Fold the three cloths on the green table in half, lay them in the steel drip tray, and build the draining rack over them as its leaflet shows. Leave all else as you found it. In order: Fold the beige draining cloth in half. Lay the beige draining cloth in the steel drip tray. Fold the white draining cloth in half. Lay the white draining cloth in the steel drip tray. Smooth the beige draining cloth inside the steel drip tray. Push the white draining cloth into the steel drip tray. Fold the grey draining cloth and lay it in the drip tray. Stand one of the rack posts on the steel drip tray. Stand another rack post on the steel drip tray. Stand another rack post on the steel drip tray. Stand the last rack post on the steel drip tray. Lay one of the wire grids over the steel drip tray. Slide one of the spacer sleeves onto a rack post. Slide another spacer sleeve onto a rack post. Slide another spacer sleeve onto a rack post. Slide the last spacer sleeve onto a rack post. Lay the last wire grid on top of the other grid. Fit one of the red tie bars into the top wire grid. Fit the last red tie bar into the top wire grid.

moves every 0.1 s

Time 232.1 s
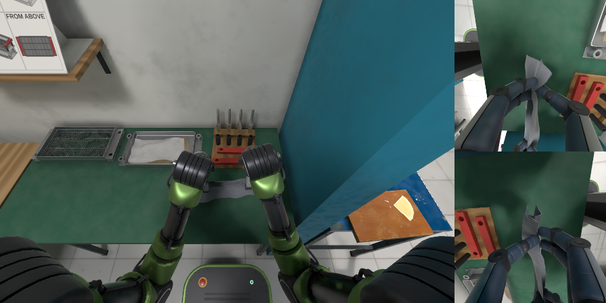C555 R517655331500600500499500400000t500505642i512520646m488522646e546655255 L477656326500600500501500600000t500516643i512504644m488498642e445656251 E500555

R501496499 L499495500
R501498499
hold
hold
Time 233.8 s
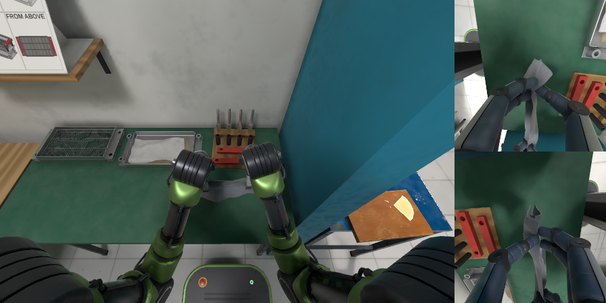C555 R517654331500600500499500400000t500505642i512520646m488522646e546655256 L477655326500600499501501600000t500516643i512504644m488498642e446656252 E500555

B500508500
B500519500
L497500499500500499500 B500531499
B500541499
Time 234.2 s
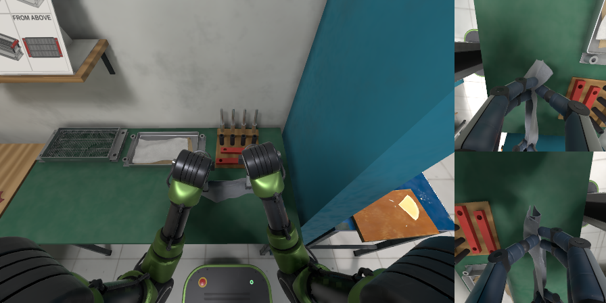C555 R518655333500600500499500400000t500505642i512520646m488522646e546655258 L479656328499600499501501600000t500516643i512504644m488498642e446656253 E500555

B500550499
B499557499
B499562499
B500564499
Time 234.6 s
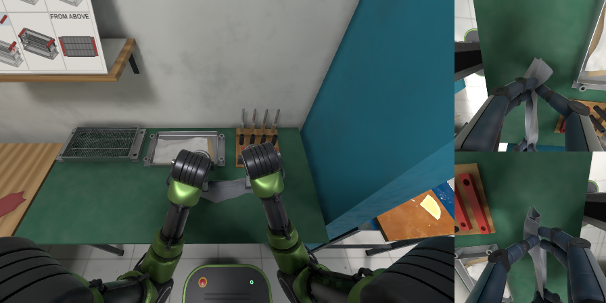C555 R517653332500600500499500400000t500505642i512520646m488522646e546654257 L477654327500600499500501600000t500516643i512504644m488498642e446655252 E500555

B500565499
B500563499
B500559499
B499552499
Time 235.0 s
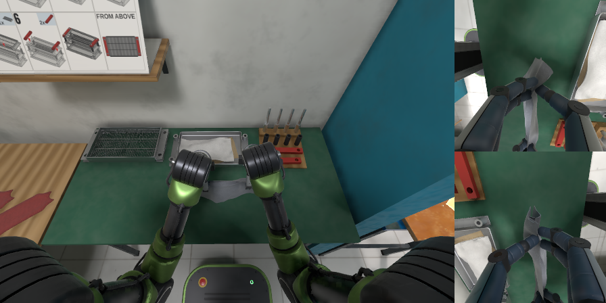C555 R521658328501600500499500400000t500505642i512520646m488522646e550659252 L481659322501600499501501600000t500516643i512504644m488498642e450660248 E500555

B499544499
B500535499
B500524499
B500512500
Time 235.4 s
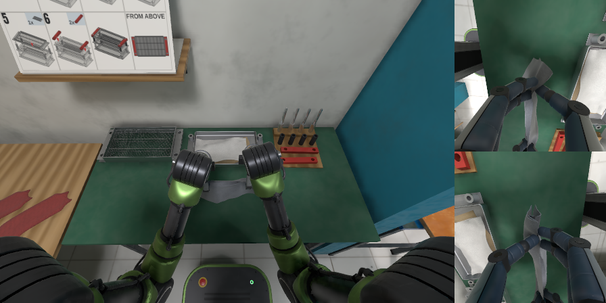C555 R518657330501600500500500400000t500505642i512520646m488522646e549658255 L479658325501600499500501600000t500516643i512504644m488498642e449658250 E500555

hold
hold
L501499499
hold
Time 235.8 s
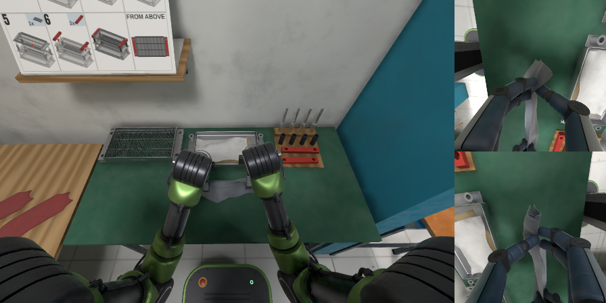C555 R525652331500600500499500400000t500505642i512520646m488522646e554652255 L486653326500600499501501600000t500516643i512504644m488498642e454653251 E500555

hold
hold
L500500499
hold
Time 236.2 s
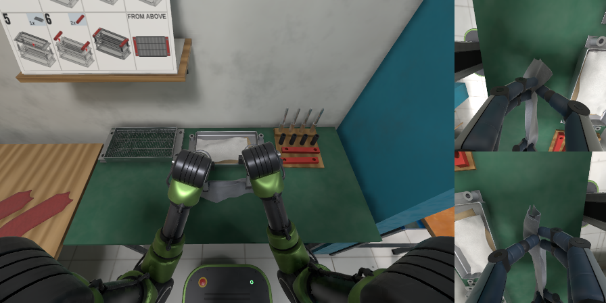C555 R519657330501600500500500400000t500505642i512520646m488522646e549658255 L479658325501600499500501600000t500516643i512504644m488498642e449658250 E500555

hold
L500499499
hold
hold
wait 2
